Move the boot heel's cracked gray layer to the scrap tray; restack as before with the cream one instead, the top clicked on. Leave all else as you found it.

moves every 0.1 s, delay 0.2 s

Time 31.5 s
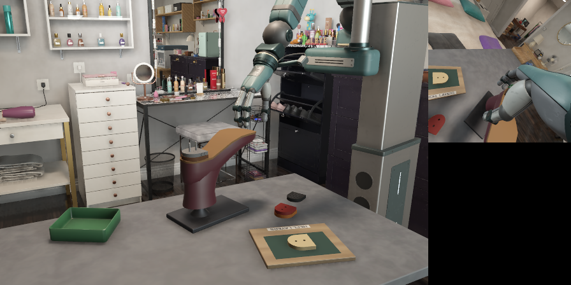C515 R517551490499600499432499427070t516504624i522589625m504590625e577436559

R447507493500505501500
R451507493499504501500
R457508494499504501500
R469508495
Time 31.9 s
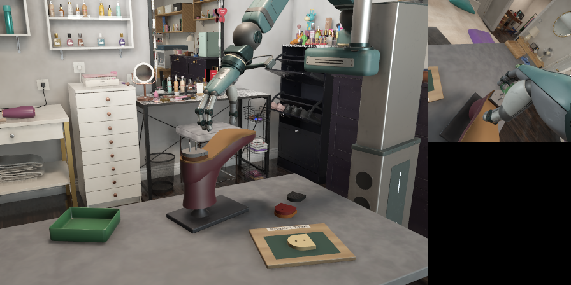C515 R498553487500600500427500432070t516504624i522589625m504590625e568450558

R481508498
R491505499500501501500
hold
hold
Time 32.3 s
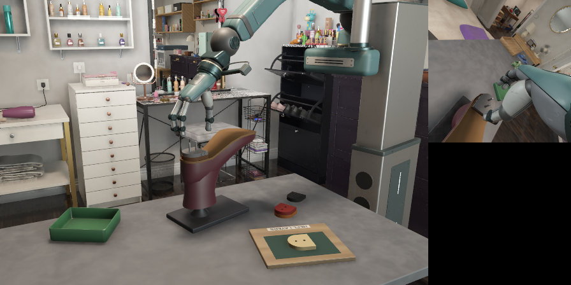C515 R487556485499600500425499434070t516504624i522589625m504590625e564460557

hold
R501507500500500500500t500503500i499498500m500499500
R501514501t500507500i499496500m500498500
R501523501t500503500i500499500m500499500
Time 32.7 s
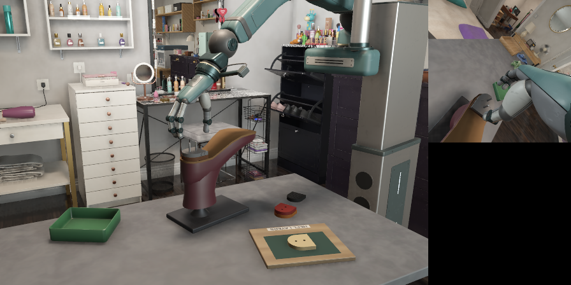C515 R486557485499600499424499434069t516505624i521589625m504590625e564461557

R500526500t500507500i500496500m500497500
R500524500t499499500i500499500
R500516500
R500508501i500501500
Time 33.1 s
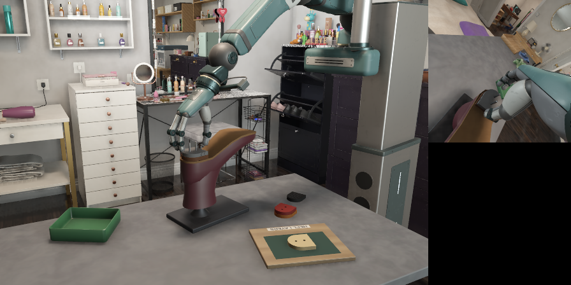C515 R487567485500600500424499434060t516511624i521585625m504587625e563468556

hold
R500500500t500499500
hold
Rt500505500i500495500m500495500
hold
Rt500505500i500495500m500495500
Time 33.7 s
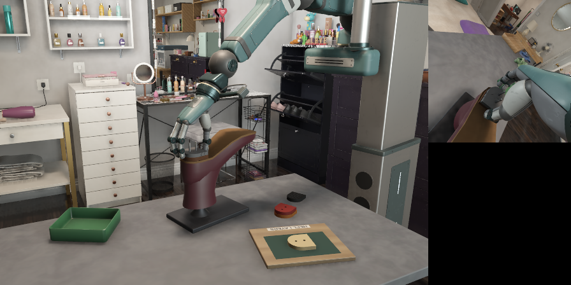C515 R487569485499600500424499434061t515509624i521585625m504585626e562469556

Rt500504500i500495500m500495500
Rt500504500i500495500m500495500
Rt500499500i500495500m500499500
Rt500504500i500499500m500499500
